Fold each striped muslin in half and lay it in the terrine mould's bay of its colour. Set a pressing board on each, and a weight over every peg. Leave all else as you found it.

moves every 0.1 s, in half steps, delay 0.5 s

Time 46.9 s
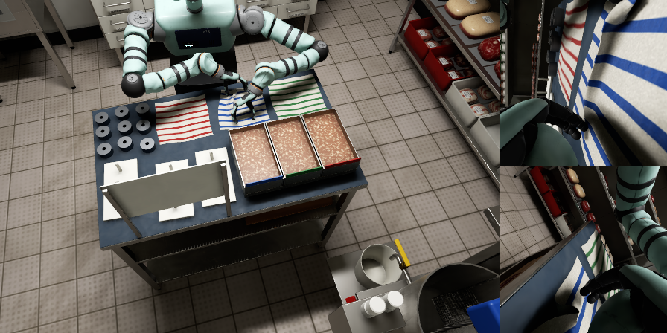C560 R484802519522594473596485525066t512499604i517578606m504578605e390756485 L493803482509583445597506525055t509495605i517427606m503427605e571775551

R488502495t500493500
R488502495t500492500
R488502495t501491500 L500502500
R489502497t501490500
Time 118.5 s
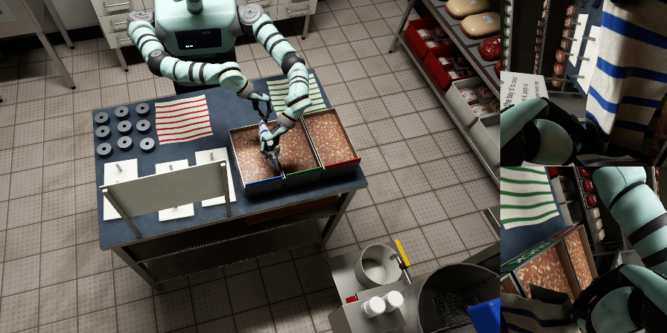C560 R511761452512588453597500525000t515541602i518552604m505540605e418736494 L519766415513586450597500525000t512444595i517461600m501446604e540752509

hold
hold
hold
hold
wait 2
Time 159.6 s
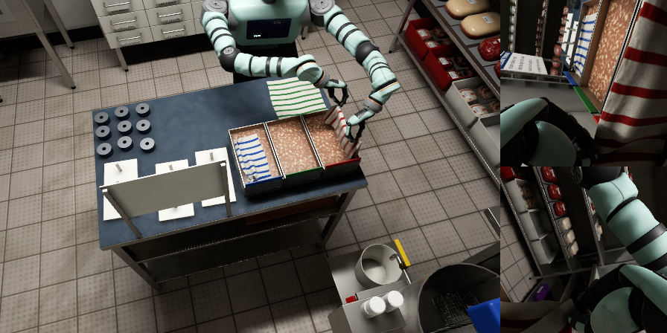C560 R583763470529586458595480525000t516537602i517549604m506541605e482744507 L591763429513586450597500526000t512464602i516453605m504452603e612750522

R498496504
hold
hold
hold
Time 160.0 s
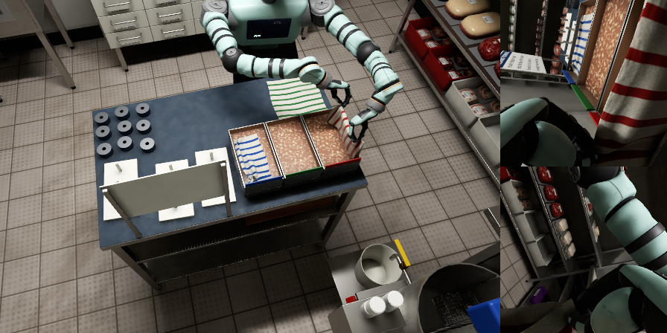C560 R586764471532585459594477525000t516537602i517549604m506541605e484745507 L594764430513586450597500526000t512464602i516453605m504452603e614751523

hold
L498496504
hold
hold
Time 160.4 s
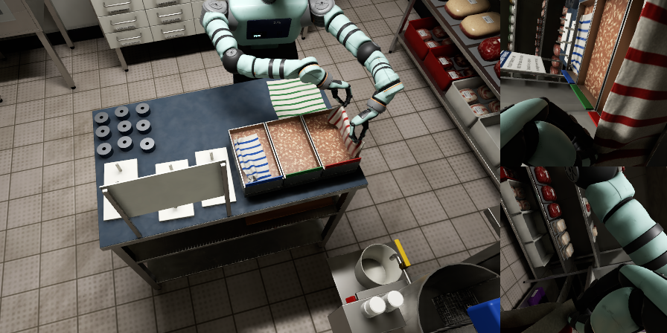C560 R587764471533585458594476525000t516537602i517549604m506541605e484746507 L595764430513586450597500526000t512464602i516453605m504452603e614751523

hold
hold
hold
R497498502 L498498504
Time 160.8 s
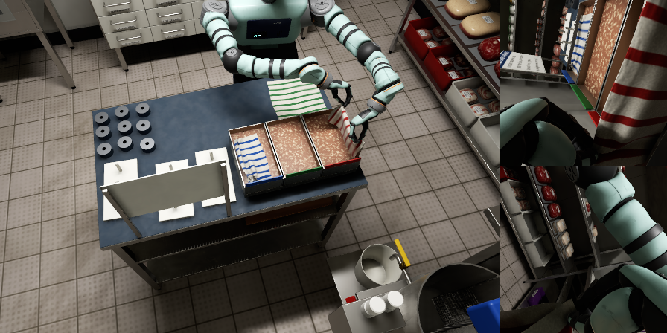C560 R587764471533585458594476525000t516537602i517549604m506541605e484746507 L595764430513586450597500526000t512464602i516453605m504452603e614751523

R495500503 L498500504
R492504502501500502500 L495502503
R489506502499500503500 L492504502
R484506500499500503500 L489506502
R481506499499500503500 L487506501
R476506498499502503500 L481506499498500501500
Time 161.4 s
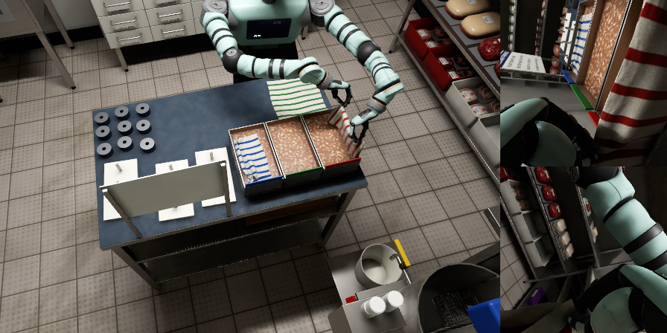C560 R587765471533585458594476525000t516537602i517549604m506541605e484746507 L595765430513586450597500526000t512464602i516453605m504452603e614751523

R473506497499502503500 L478506499
R473506497499500505500 L478506499
R476506498 L478506499
R475508496500500504500 L478508499
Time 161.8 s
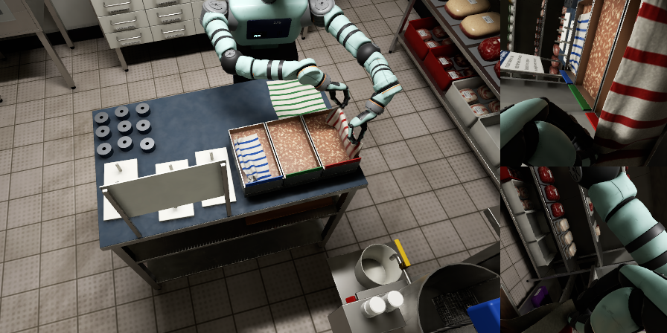C560 R584767470531585458594478525000t516537602i517549604m506541605e481747507 L593767430513586450597500526000t512464602i516453605m504452603e614753523

R473508497499500505500 L477510497
R476508498499500505500 L477510497
R476510498499500505500 L477508500
R476510498499500505500e489500497 L477510500
